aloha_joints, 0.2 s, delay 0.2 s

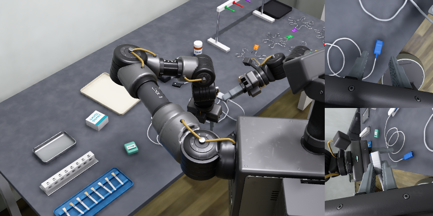R joints 85 3 -98 68 -28 42 -52, 522 173 161, -36 82 -44, 53 -20 -82, 14. L joints 97 41 -107 124 -71 -13 -28, 471 242 72, 20 -7 -98, -34 -94 0, 42. Torso joints 694. Camera -678 279 1262, 72 7 -70, 9 -100 -1
[1.695, 0.713, -1.875, 2.172, -1.233, -0.234, -0.496, 0.38, 1.477, 0.052, -1.711, 1.180, -0.487, 0.724, -0.911, 0.13, 0.694]

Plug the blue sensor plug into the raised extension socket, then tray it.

[1.695, 0.713, -1.874, 2.172, -1.233, -0.234, -0.496, 0.38, 1.474, 0.026, -1.705, 1.120, -0.531, 0.797, -0.843, 0.00, 0.694]
